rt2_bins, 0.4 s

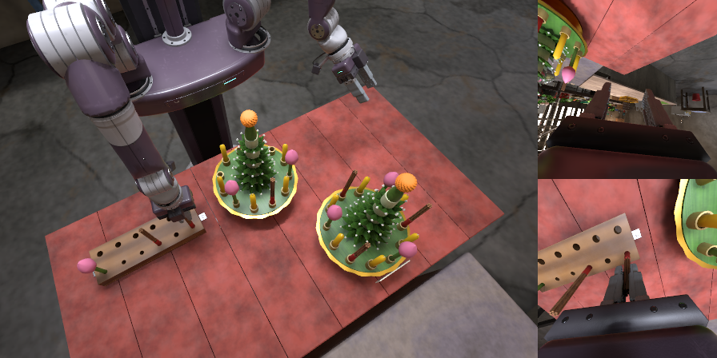R 407 -221 918, 1 0 -100, 17 98 0, 13. L 388 393 1070, 62 39 -68, -52 86 1, 56. Base. Camera 766 -149 1662, -40 23 -89, 50 86 0

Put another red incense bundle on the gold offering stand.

0 128 128 153 128 128 128 255 128 128 128 128 128 128 103 128 128 128
